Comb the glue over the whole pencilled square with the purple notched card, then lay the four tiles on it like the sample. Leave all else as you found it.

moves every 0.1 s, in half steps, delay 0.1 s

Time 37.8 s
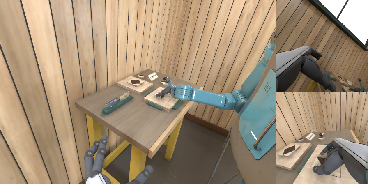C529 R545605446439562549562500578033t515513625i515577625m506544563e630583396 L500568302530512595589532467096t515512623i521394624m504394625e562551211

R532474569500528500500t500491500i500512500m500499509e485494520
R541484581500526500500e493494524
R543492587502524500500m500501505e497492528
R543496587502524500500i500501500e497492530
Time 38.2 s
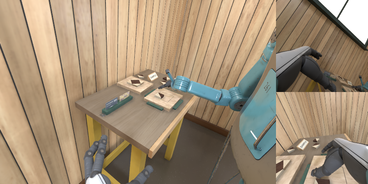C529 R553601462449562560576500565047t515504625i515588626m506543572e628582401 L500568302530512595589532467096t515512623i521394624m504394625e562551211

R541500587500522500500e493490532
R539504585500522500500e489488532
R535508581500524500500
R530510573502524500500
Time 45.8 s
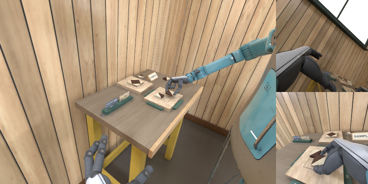C529 R559605447454562436419500559026t514517624i515570626m507545563e655534448 L500568302530512595589532467096t515512623i521394624m504394625e562551211

R496520502
R498520500e496524492
R500516500t502512498
R500512500
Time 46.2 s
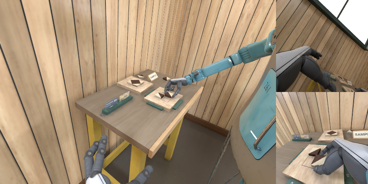C529 R558609447455562436418500558026t514517624i515570626m507545563e654539446 L500568302530512595589532467096t515512623i521394624m504394625e562551211

R500506502
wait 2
Rt500508499i501491498
R500498500t500503500i500497500
Rt500499500i500501500
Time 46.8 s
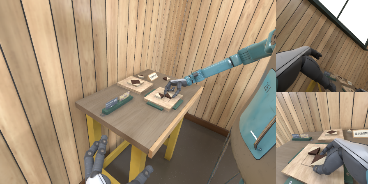C529 R558610448455562436418500558026t515517624i515570626m507545563e654539446 L500568302530512595589532467096t515512623i521394624m504394625e562551211

R500496500t500499500i500501500
R500484500500502500500t500498500i500502500
R500472500500508500500t500498500i500502500
R502474504500520500500t500495500i500507500m500500502
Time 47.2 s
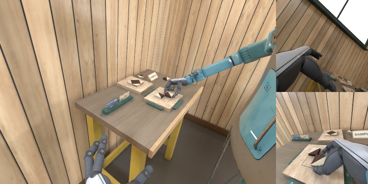C529 R558607448453562437420500560030t515514624i515573626m507545563e656536447 L500568303530512595589532467096t515512623i521394624m504394625e562551211

R506482508502530498500t500490500i500513500m500499506
R509486516502536498500t500488500i500515499m500500506
R511488520502538498500t500493500m500500506
R511490526502538498500t500498500m500500505
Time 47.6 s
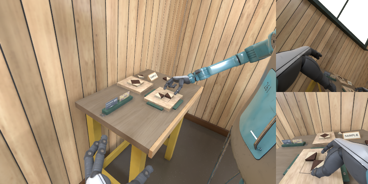C529 R559604451440563451437500578048t515503624i515588625m507544569e664536444 L500568302530512595589532467096t515512623i521394624m504394625e562551211

R513488532502538498500t500501500i500501500m500499505
R513490536502538498500
R513492538502538498500
R513492542502538498500e513526478
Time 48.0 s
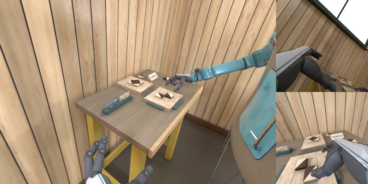C529 R562601459430565470461500592047t515504624i515589625m507543574e670542437 L500568302530512595589532467096t515512623i521394624m504394625e562551211

R513492544500538498500e507524480
R514494548500538498500e503526480
R514494550502538496500
R516496552502538496500
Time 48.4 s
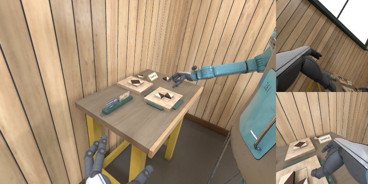C529 R565600470426567491487500599047t515504624i515589625m507543574e671547434 L500568302530512595589532467096t515512623i521394624m504394625e562551211

R514496552500538498500
R514498554500538498500
R514498554500538496500e476526495
R514498554500538496500e472524499
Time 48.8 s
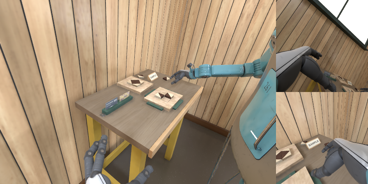C529 R568599482428568511515500599047t515504624i515589625m507543574e667553431 L500568302530512595589532467096t515512623i521394624m504394625e562551211

R514500554500538496500e466526499
R512500552500538496500e462528497
R512500550500538498500e456528499
R510502550500538498500e452526500
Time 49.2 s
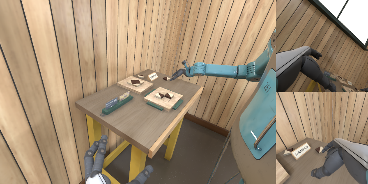C529 R571599494435570530542500591047t515504624i515589625m507543574e659559431 L500568302530512595589532467096t515512623i521394624m504394625e562551211

R510502548498538496500e446524500
R507502544498540498500e442522502
R507504540498540498500
R505504538498538496500
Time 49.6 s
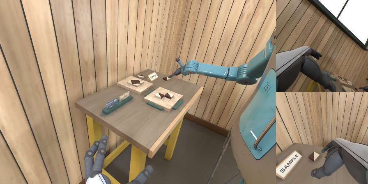C529 R573600504447571546566501575047t515504624i515589625m507543574e647563431 L500568302530512595589532467096t515512623i521394624m504394625e562551211

R503504534498536496500
R503506530500528498500
R503506528500520500500
R501506518
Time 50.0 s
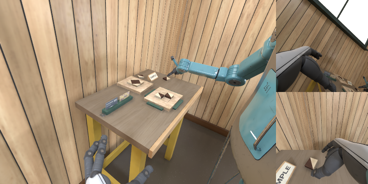C529 R574601511459573555580500560047t515504624i515589625m507543574e636565431 L500568302530512595589532467096t515512623i521394624m504394625e562551211

hold
hold
hold
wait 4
R494514510t500503500i500497500
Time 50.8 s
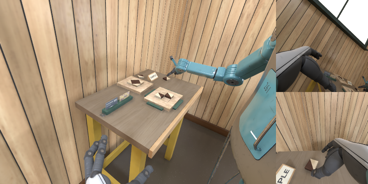C529 R574602512459573555581500559047t515504624i515589625m507543574e635565432 L500568302530512595589532467096t515512623i521394624m504394625e562551211

R487528520t500505500i500495500
R483536523i500495500
R483536521t500504500i500495500
R487532520t500504500i500495500
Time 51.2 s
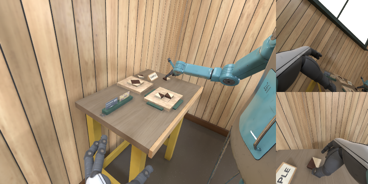C529 R571608516459573555581500559040t515509624i515584625m507543574e628565431 L500568303530512595589532467096t515512623i521394624m504394625e562551211

R487528518t500504500i500495500
R489524516t500504500i500495500
R490520512t500503500i500495500
R494512506t500504500i500495500
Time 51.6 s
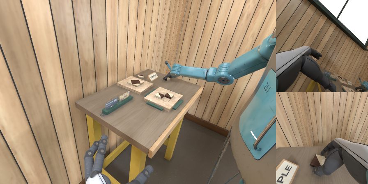C529 R569614520459573555581501559032t515513624i515577625m507543574e621564432 L500568302530512595589532467096t515512623i521394624m504394625e562551211

R498504502t500504500i500495500
Rt500504500i500495500
Rt500504500i500495500
Rt501500500i500499500
Rt501504499i501496499m500500499
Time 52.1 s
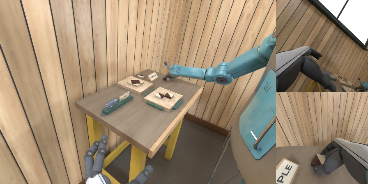C529 R568614520459573555581500559027t515516624i515573625m507543574e620564432 L500568302530512595589532467096t515512623i521394624m504394625e562551211

Rt501509499i501492499m500500497
Rt500511498i501490498
Rt500510499m500500497
Rt500511499i501489498m500500497
Rm500500497
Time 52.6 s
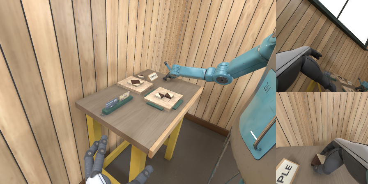C529 R568614520459573555581500559025t515518624i515572625m507543571e620564432 L500568302530512595589532467096t515512623i521394624m504394625e562551211

R500494500500496498500m500500497
R500480498500490498500t501511498m500500497
R500474494500480500500
R500478488500470502500m500500497e566494512
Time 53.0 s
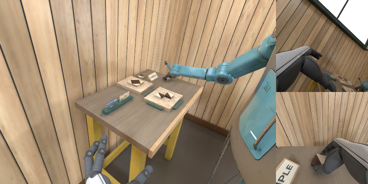C529 R568612520458573554579500562025t515518624i515572625m507543567e622564432 L500568302530512595589532467096t515512623i521394624m504394625e562551211

R497482484500462500500
R493484478500460500500
R489484470500460500500m500501498
R489484464500460500500
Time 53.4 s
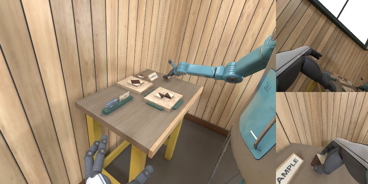C529 R567608516446573542561500579025t515518624i515572625m507543565e636562434 L500568302530512595589532467096t515512623i521394624m504394625e562551211

R487486460500460500500
R485488458498460502500
R483488455498460502500
R482490453500460500500e541462519
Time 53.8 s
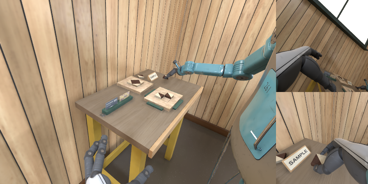C529 R563605506435573522532500595025t515518624i515572625m507545563e650556437 L500568302530512595589532467096t515512623i521394624m504394625e562551211

R482492449500460500500
R480492447500460500500
R478492445498460500500
R478494445498460500500
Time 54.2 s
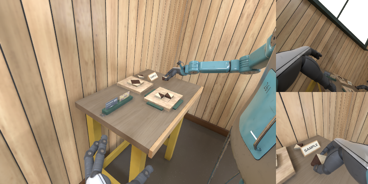C529 R559603494431573503503500600025t515518624i515572625m507545563e656549440 L500568302530512595589532467096t515512623i521394624m504394625e562551211

R478494445500460500500
R478496445500460500500
R478496445500458500500
R478498447498458500500
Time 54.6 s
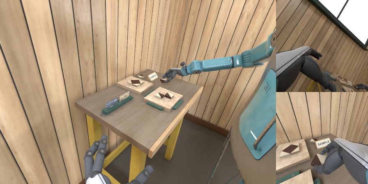C529 R554602481434573482474500597025t515518624i515572625m507545563e656541445 L500568302530512595589532467096t515512623i521394624m504394625e562551211

R478500449498460500500
R478500451500460500500
R483500459500466500500
R489500472500474500500
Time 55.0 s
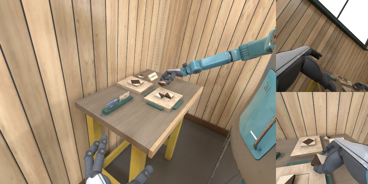C529 R550602471441573465450500587025t515518624i515572625m507545563e653534449 L500568302530512595589532467096t515512623i521394624m504394625e562551211

R493502478498480500500
R493504480500482500500
R493504480500482500500
R491506478500476498500
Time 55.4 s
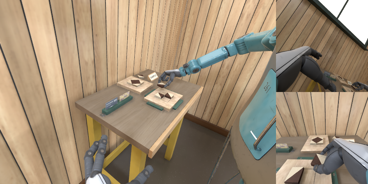C529 R548602465447572456435500576025t515518624i515572625m507545563e645526453 L500568302530512595589532467096t515512623i521394624m504394625e562551211

R491506476500470498500
R489508474500472498500
R491512472500478498500
R493510478500484498500
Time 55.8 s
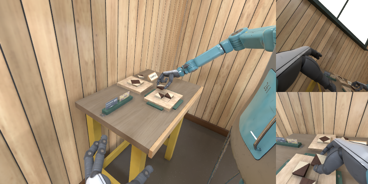C529 R547603461456573447423500564025t515518624i515572625m507545563e638523455 L500568302530512595589532467096t515512623i521394624m504394625e562551211

hold
R498502498
hold
hold
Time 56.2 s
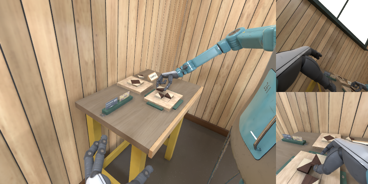C529 R546605458460573444419501559025t515518624i515572625m507545563e635523455 L500568302530512595589532467096t515512623i521394624m504394625e562551211

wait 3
R498508500
R496516500
R496518498
R498514498
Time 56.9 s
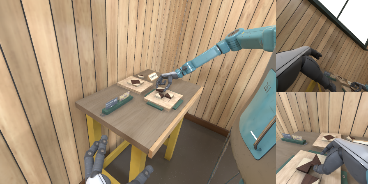C529 R545607458461573444419501559025t515518624i515572625m507545563e634525454 L500568302530512595589532467096t515512623i521394624m504394625e562551211

R498510496
R496510496
R496508498
R500508500
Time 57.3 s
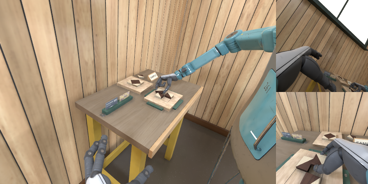C529 R545609457460573444419501559025t515518624i515572625m507545563e633526454 L500568302530512595589532467096t515512623i521394624m504394625e562551211

R502506500
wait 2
R500500500t500505499i501494499
Rt499500500i500499500
Rt500499500i500501500
R500498498498500498500t500499500i500502500
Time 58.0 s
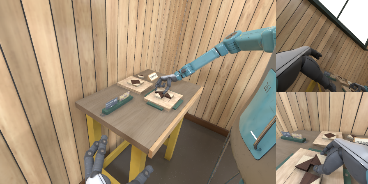C529 R545610457460573444419501559027t515517624i515572626m507545563e633527454 L500568302530512595589532467096t515512623i521394624m504394625e562551211

R500496498492500490500t500498500i500502500
R498494500485500482500t500497500i500503500
R496492502483500477500
R500492502485500476500t501500500i500503500m500499505
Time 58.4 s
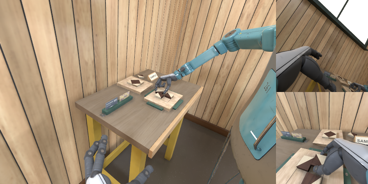C529 R545609456467572439420512558031t515514624i515575626m507545563e627522455 L500568302530512595589532467096t515512623i521394624m504394625e562551211

R510494498491500484500m500500506
R520498487496500494500t500502500m500501507
R521500483m500500506
R520500485t500501500
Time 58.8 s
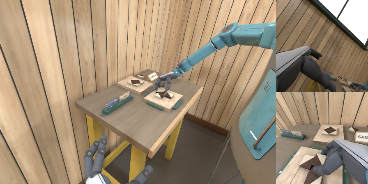C529 R548608455473571435421523557031t515515624i515577626m507545570e627518455 L500568302530512595589532467096t515512623i521394624m504394625e562551211

hold
R504500498
Rm500500501
hold
hold
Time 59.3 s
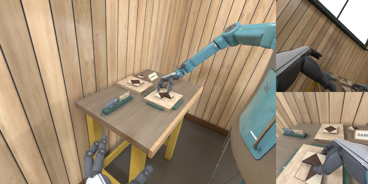C529 R550608453473571435421523557030t515516624i515578626m507544573e629518455 L500568302530512595589532467096t515512623i521394624m504394625e562551211

R498482502t500495500i500506500
R496462502t500489500i500511500
R498440500m500500501e522464503
R502428498i500506500e530458503
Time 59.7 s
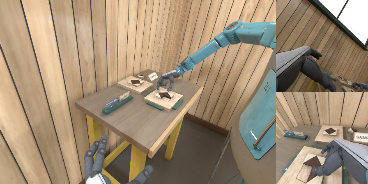C529 R549601454473571435421522557043t515507624i515587626m507544574e631513456 L500568302530512595589532467096t515512623i521394624m504394625e562551211

R504434500
R502454500
R500476500
hold
